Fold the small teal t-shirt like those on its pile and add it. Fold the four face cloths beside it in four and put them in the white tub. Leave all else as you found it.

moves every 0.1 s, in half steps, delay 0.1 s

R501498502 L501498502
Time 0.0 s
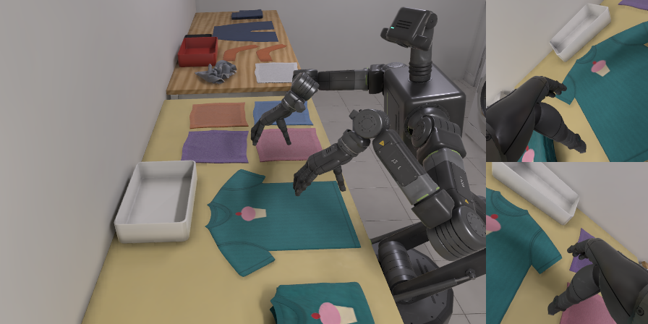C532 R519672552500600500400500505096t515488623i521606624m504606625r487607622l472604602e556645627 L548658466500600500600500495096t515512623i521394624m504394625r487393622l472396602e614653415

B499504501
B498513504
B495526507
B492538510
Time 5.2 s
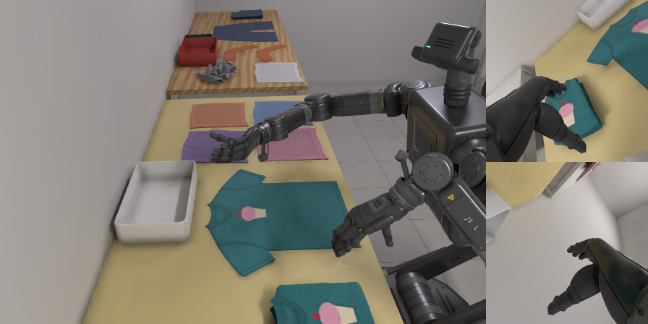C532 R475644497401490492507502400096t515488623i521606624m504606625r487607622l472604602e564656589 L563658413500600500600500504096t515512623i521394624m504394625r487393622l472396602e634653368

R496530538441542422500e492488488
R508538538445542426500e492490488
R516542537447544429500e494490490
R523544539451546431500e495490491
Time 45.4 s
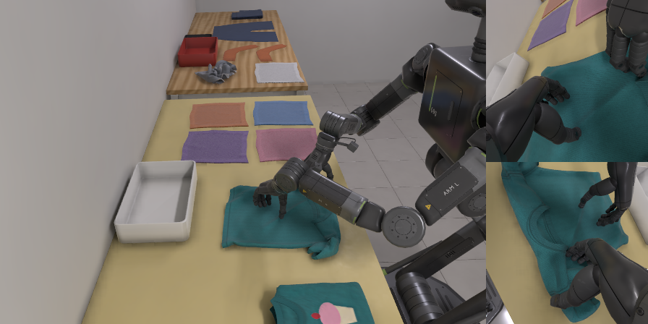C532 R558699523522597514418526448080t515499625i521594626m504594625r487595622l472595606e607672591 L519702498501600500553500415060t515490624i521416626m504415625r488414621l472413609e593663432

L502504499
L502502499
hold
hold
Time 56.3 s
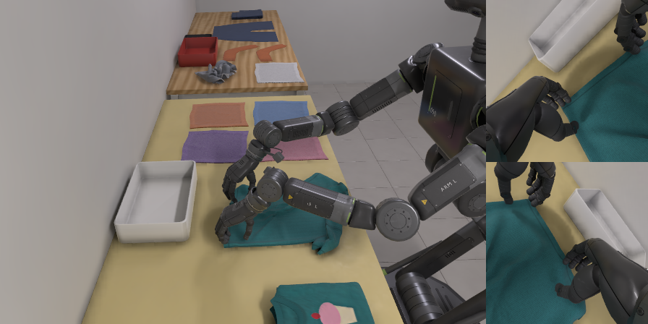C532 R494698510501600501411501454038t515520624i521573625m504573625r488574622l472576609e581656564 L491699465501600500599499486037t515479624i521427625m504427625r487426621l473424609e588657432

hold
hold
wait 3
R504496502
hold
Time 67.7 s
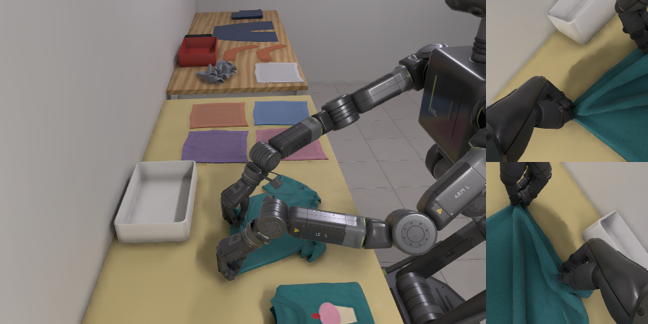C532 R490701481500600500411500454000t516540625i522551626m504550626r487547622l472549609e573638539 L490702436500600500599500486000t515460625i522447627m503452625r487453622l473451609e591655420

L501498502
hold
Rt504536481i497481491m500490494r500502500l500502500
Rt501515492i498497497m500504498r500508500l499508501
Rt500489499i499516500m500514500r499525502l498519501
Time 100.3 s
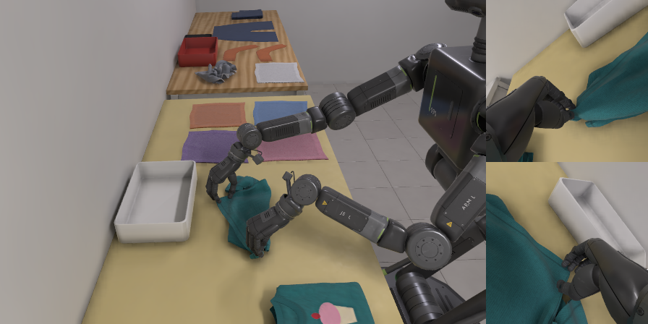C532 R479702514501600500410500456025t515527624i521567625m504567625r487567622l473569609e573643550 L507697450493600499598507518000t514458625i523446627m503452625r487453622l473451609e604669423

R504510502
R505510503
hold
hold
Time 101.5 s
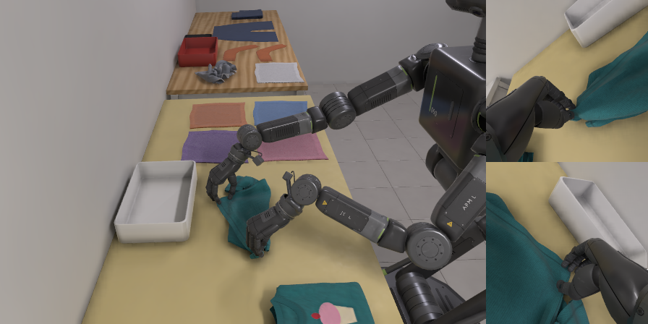C532 R479703514500600500410500456024t515527625i521566625m504566625r487566622l472568609e573642550 L507696450493600499598507518000t514458625i523446627m503452625r487453622l473451609e604669423

Rt500505500i500495500m500495500r500495500l500495500
Rt500505500i500495500m500495500r500495500l500495500
Rt500506500i500494500m500495500r500495500l500495500
Rt500506500i500495500m500495500r500495500l500495500
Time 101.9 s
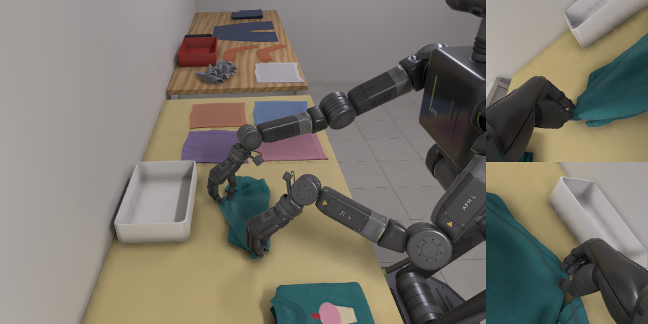C532 R479703514500600500410500456013t515532625i521560625m504559625r487560622l472562609e573642550 L507696450493600499598507518000t514458625i523446627m503452625r487453622l473451609e604669423

R505506503t501506500i500495500m500495500r500495500l500495500
Rt501507500i500494500m500495500r500495500l500495500
Rt500508500i500494500m500494500r500495500l500495500
Rt500509499i500493499m500494500r500494500l500495500
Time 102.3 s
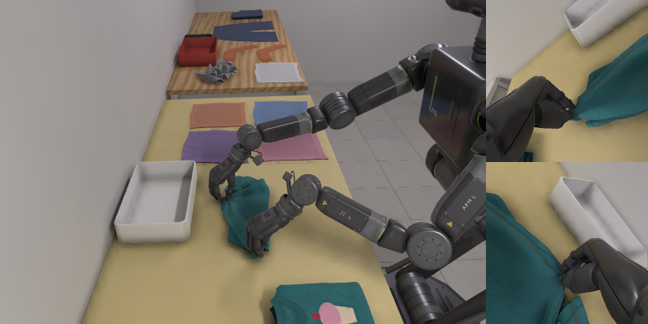C532 R479703514500600500410500456003t515536625i521555626m504553626r487554622l472556609e573642550 L507696450493600499598507518000t514458625i523446627m503452625r487453622l473451609e604669423

Rt501509497m500497499l501495500
Rt502525490i498486495m501493496
Rt504538482i497479491m501489494
Rt506544477i497476488m501488493
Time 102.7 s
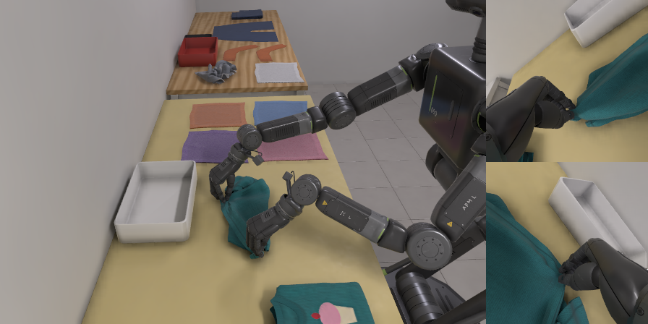C532 R479703514500600500410500456000t515538626i521552626m504551626r487548622l472549609e573642550 L507696450493600499598507518000t514458625i523446627m503452625r487453622l473451609e604669423

Rt506543477
Rt507541478
Ri497480490m504488494
hold
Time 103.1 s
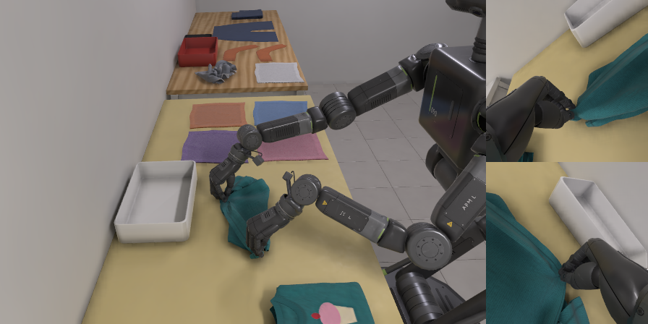C532 R479703514500600500410500456000t513542625i521548625m501551626r487547622l473548609e573642550 L507696450493600499598507518000t514458625i523446627m503452625r487453622l473451609e604669423

hold
hold
hold
R507496505500500500500 L501488502500502500500
R511484507498502501500 L500476503500504497500
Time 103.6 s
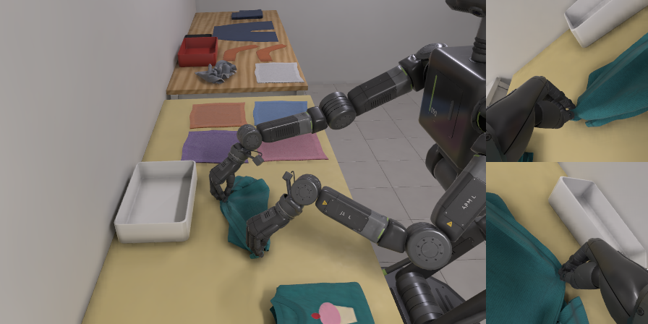C532 R479703514500600500410500456000t514543625i522548625m504551626r487547622l473548609e573642550 L507696450493600499598507518000t514458625i523446627m503452625r487453622l473451609e604669423

R513468510498504504500 L497466503500504497500
R516456510498506504500 L498462504500506497500
R519452513498508504500 L500460506500506497500
R521452516500510503500 L498462507500508500500
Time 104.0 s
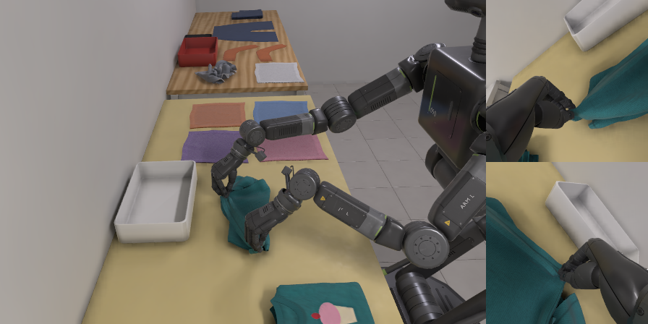C532 R481698516498600499409498458000t514543625i522548625m505552626r487547622l473548609e576649555 L506691451494600499599506515000t514458625i523446627m503452625r487453622l473451609e601668422

R523456520498512501500 L495464510500510500500
R522456523498514501500 L495466512500510500500
R524458525500514500500 L496466514500510500500
R525460529500514500500 L496468517500510500500
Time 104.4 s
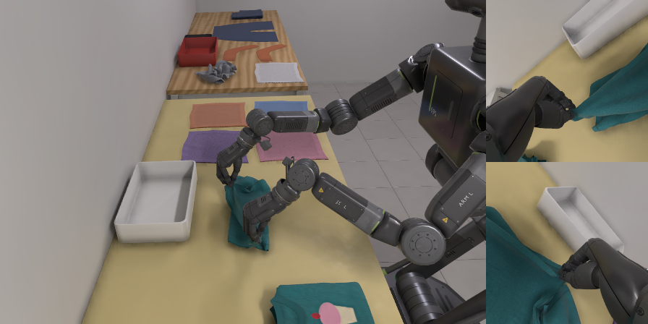C532 R485689519496600498406496466000t514543625i522548625m505552626r487547622l473548609e579654561 L505684452495600500599505509000t514458625i523446627m503452625r487453622l473451609e598665422

R527462532500514500500 L494472518500510500500
R528464536500514500500e511508541 L493474519500510500500
R527468535500514500500e506500547 L494478521500510500500
R524474532500512500500e507500542 L496482520500508500500e486486502
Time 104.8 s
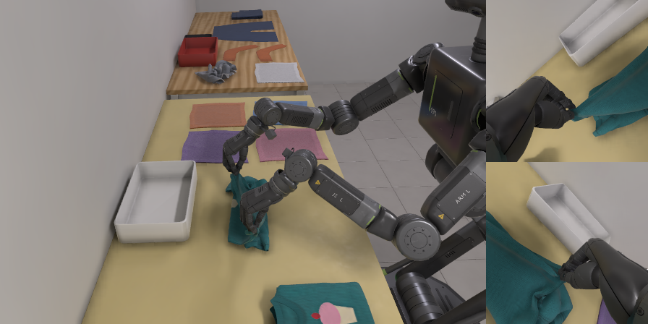C532 R489683524496600499404496474000t514543625i522548625m505552626r487547622l473548609e582656568 L504680455495600500600505503000t514459625i523446627m503452625r487453622l473451609e595662423

R521480524500508500500 L497486515500506500500
R517486520500506500500 L498490510500506500500
R510492512
hold
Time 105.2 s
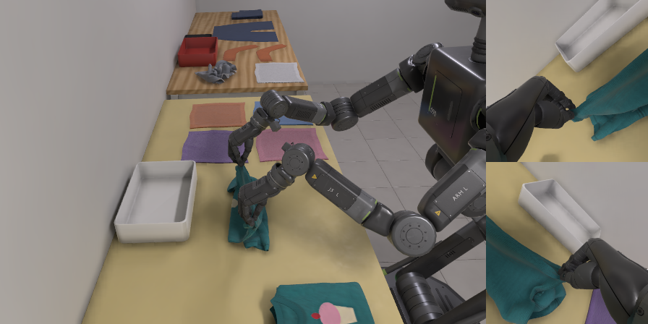C532 R493678531495600499402495481000t514543625i522548625m505552626r487547622l473548609e583657574 L502676459495600500600505497000t514459625i523446627m503452625r487453622l473451609e593660424

L501498502
hold
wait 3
R504482502498502501500 L503482500
R505464503 L504466502
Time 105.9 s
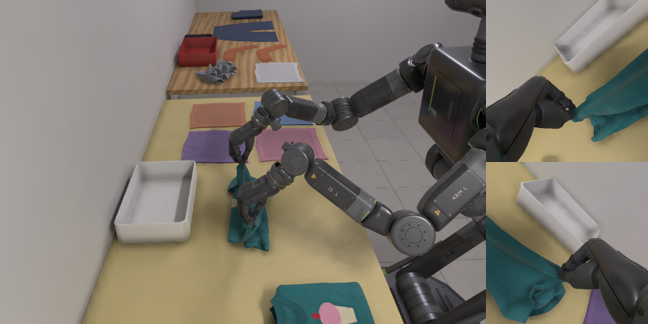C532 R494678531496600499402495482000t514543625i522548625m505552626r487547622l473548609e583657575 L502676459495600500600505496000t514459625i523446627m503452625r487453622l473451609e593660424

R508446506500504503500 L503450503500498503500
R512438505501504502500 L504442505
R515432505500504503500 L507434505
R517428504500504503500 L508432506
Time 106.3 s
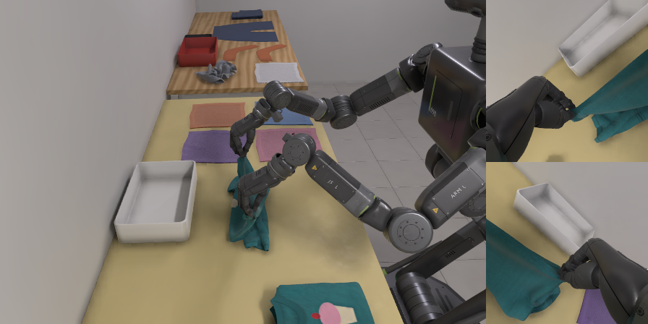C532 R495671532494600499401494484000t514543625i522548625m505552626r487547622l473548609e582655575 L502670460494600500600506497000t514459625i523446627m503452625r487453622l473451609e590657424

R518430506500506503500 L508430506501500502500
R518428506 L510430505500498503500
R521430506500504500500 L511432504
R522430505500504500500 L511432504
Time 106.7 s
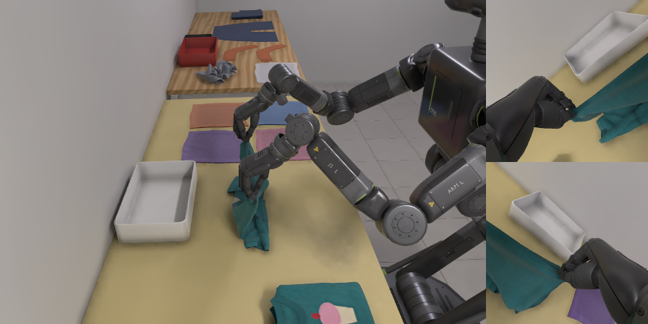C532 R498657533493600499401492487000t514543625i522548625m505552626r487547622l473548609e579651576 L503656461493600500600507497000t514459625i523446627m503452625r487453622l473451609e586652425

R524430503500506503500 L511432504501500502500
R523430502500506503500 L512432505
R524432503 L514434504
R525432502 L515432503498500501500
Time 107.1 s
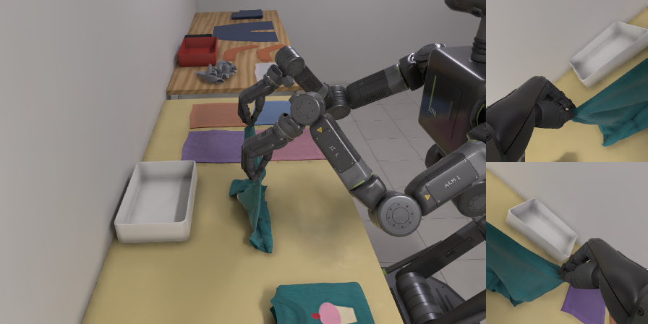C532 R502642534491600499401491491000t514543625i522548625m505552626r487547622l473548609e576646576 L505642462492600501600508498000t514458625i523446627m503452625r487453622l473451609e582646426

R528432502 L520432502
R530430501 L525430502
R533428501 L531430502
R534428500e484458500 L533430501
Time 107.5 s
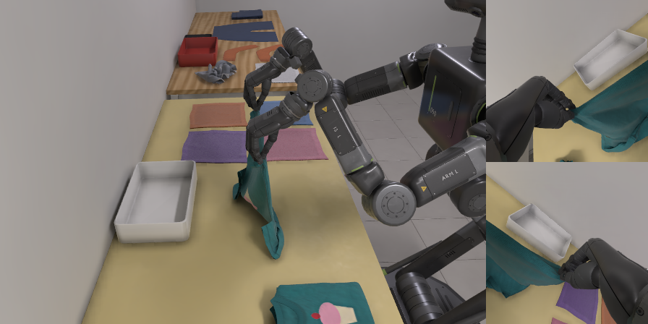C532 R506630534491600499401491491000t514543625i522548625m505552626r487547622l473548609e573640575 L508630462491600500600509498000t514459625i523446627m503452625r487453622l473451609e578639427

R535430501e485448516 L535430501e485454495
R537432503e487440527 L540430500e487446479
R538434502e489436533 L543434500e492436462
R541436499e494428542 L545434501e499422446
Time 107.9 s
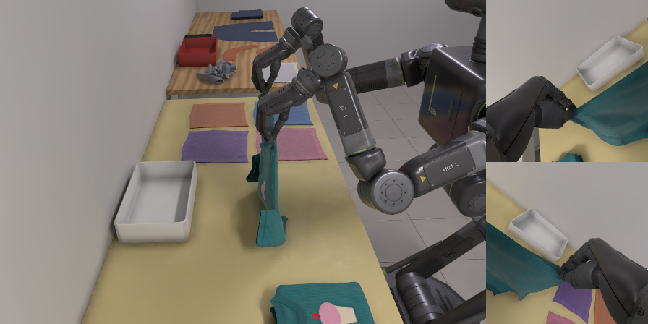C532 R514615535491600499401491491000t514543625i522548625m505552626r487547622l473548609e570630577 L516615463491600500600509498000t514459625i523446627m503452625r487453622l473451609e575631426

R544438502e500422550 L547438499e505416441
R544442502e506422550 L548442498e510420447
R547446502e509426545 L548446501e514424454
R547450502e513430539 L549450502e516428460
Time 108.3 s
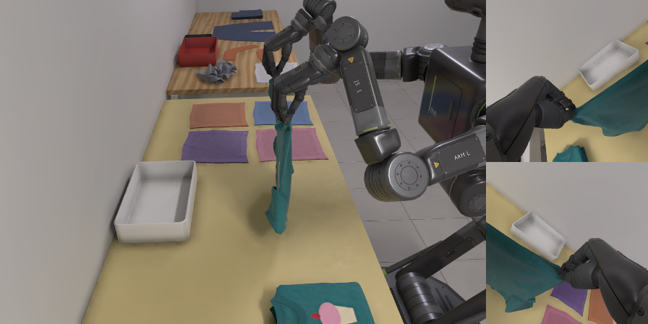C532 R521604535491600500401491491000t514543625i522548625m505552626r487547622l473548609e569615586 L523604463491600500600509499000t514459625i523446627m503452625r487453622l473451609e576615415

R549452502500502497500e516428537 L551452501500498497500e518426463
R552454503499504496500e519424534 L554454501500496494500e522424468
R559456502499504493500e524422532 L558456500502496493500e525420468
R564456501499504493500e528422529 L562456502502496493500e531424471
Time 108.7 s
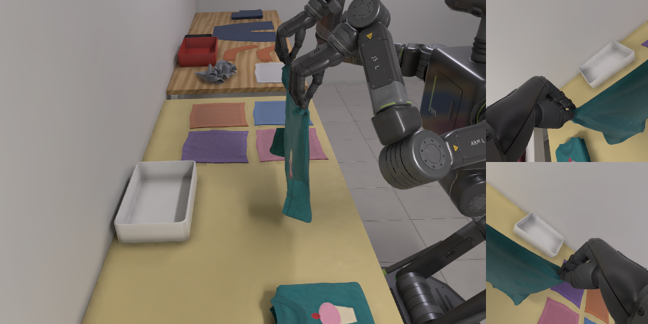C532 R531594535492600500401492493000t514543625i522548625m505552626r487547622l473548609e572600594 L534594463493600499600507500000t514459625i523446627m503452625r487453622l473451609e579600408

R567462501501504492500e531428527 L567462501501496492500e532428476
R568468502499504493500e532436525 L568468502499496493500e531438478
R568480502500504494500e532448525 L568480502499498493500e533446480
R568486502500502494500e531454524 L569486504500498494500e533454480
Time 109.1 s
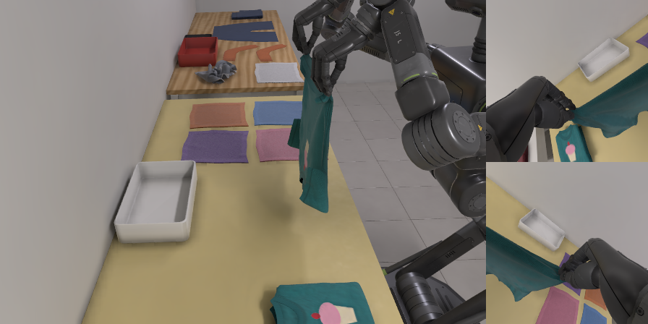C532 R544587535497600500400497495000t514543625i522549625m505552626r487547622l473548609e578585600 L547587463497600500600503503000t514458625i523446627m503452625r487453622l473451609e586586402

R569494504e535458525 L571494503e537458476
R571496503e540458529 L571496503e543458474
R574502503e544458530 L572500501e548458473
R572502501e547458528 L572502501e549458474
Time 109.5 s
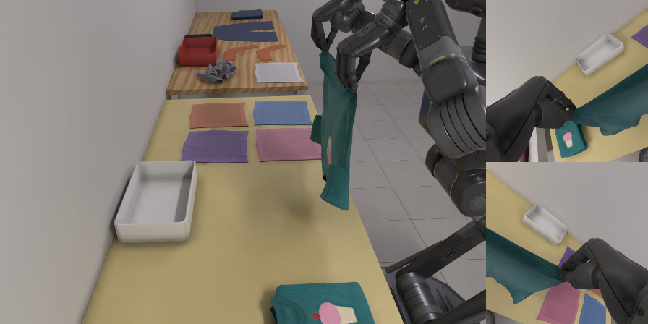C532 R558585536500600500400500496000t514543625i522549625m505552626r487547622l473548609e585577605 L561585464500600500600500504000t514458625i523446627m503452625r487453622l473451609e593577397

R568504502e545462525 L567506501e547464478
R558506503e541470520 L558508500e543470482
R545508501e531476515 L545506501e534478487
R533506501e523484509 L533506501e522484492
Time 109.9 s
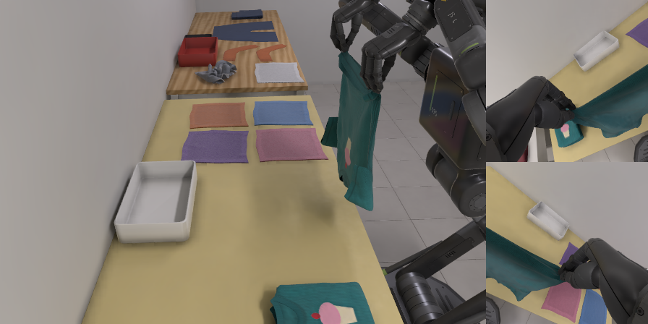C532 R571586536499600500400499496000t514543625i522549625m505552626r487547622l473548609e594569610 L574587464499600500600501504000t514458625i523446627m503452625r487453622l473451609e603569393

R517504501e512492505 L517504501e512492495
hold
hold
hold
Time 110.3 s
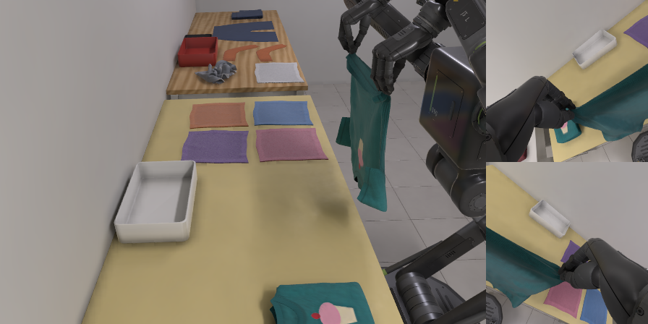C532 R576588537500600500400500496000t514543625i522549625m505552626r487547622l473548609e597567612 L579588465500600500600500504000t514458625i523446627m503452625r487453622l473451609e606567392

hold
hold
hold
hold
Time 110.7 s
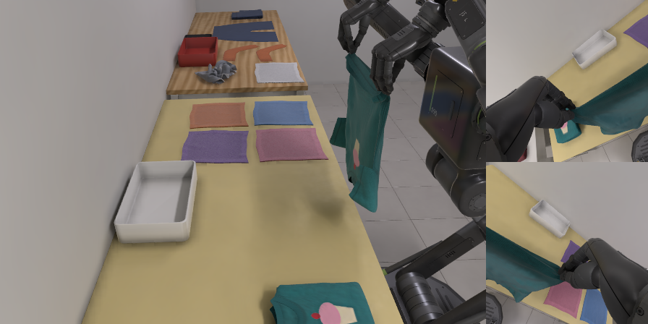C532 R576588537500600500400500496000t514543625i522549625m505552626r487547622l473548609e597567612 L578588465500600500600500504000t514458625i523446627m503452625r487453622l473451609e606567392

R500498500
hold
hold
hold
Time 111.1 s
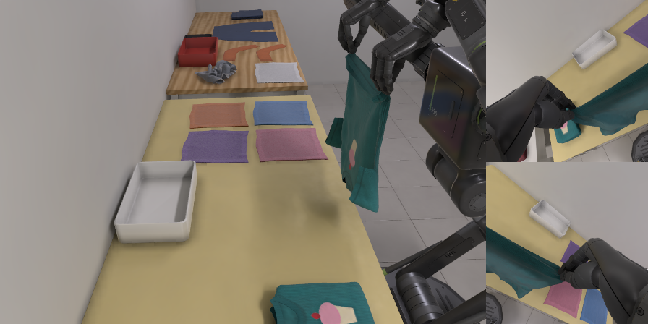C532 R576587537500600500400500496000t514543625i522549625m505552626r487547622l473548609e597567612 L578588465500600500600500504000t514458625i523446627m503452625r487453622l473451609e606567392

hold
hold
hold
hold
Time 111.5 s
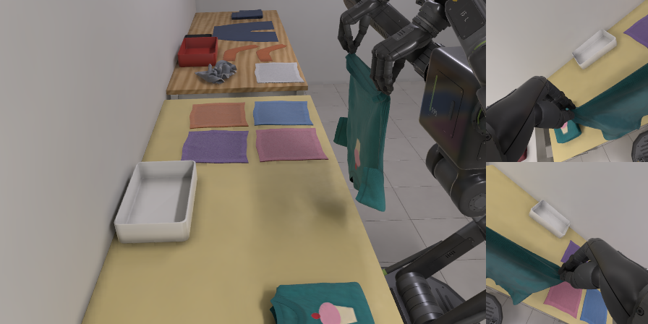C532 R576587537500600500400500496000t514543625i522549625m505552626r487547622l473548609e597567612 L578588465500600500600500504000t514458625i523446627m503452625r487453622l473451609e606567392

hold
hold
hold
hold
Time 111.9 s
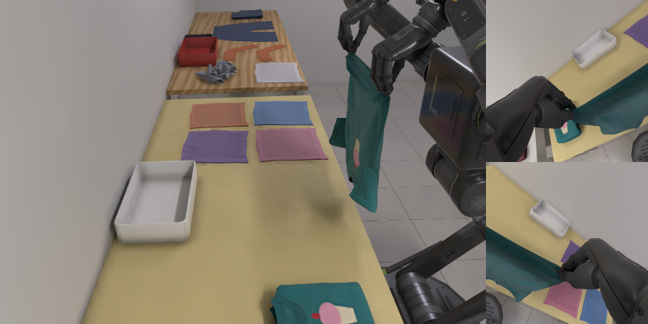C532 R576587537500600500400500496000t514543625i522549625m505552626r487547622l473548609e597567612 L578588465500600500600500504000t514458625i523446627m503452625r487453622l473451609e606567392

hold
hold
hold
hold
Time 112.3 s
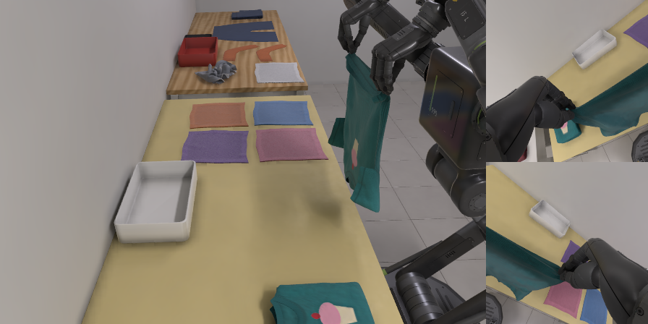C532 R576587537500600500400500496000t514543625i522549625m505552626r487547622l473548609e597567612 L578588465500600500600500504000t514458625i523446627m503452625r487453622l473451609e606567392

hold
hold
hold
hold
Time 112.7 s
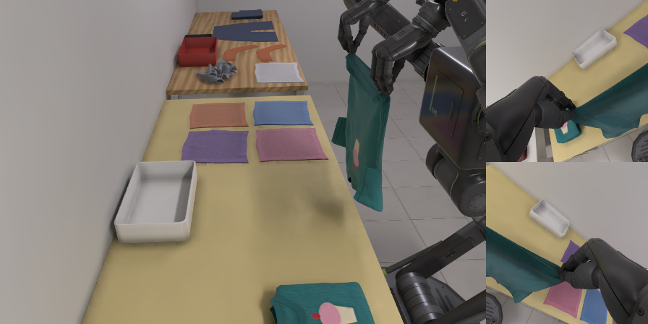C532 R576587537500600500400500496000t514543625i522549625m505552626r487547622l473548609e597567612 L578588465500600500600500504000t514458625i523446627m503452625r487453622l473451609e606567392

hold
hold
hold
hold
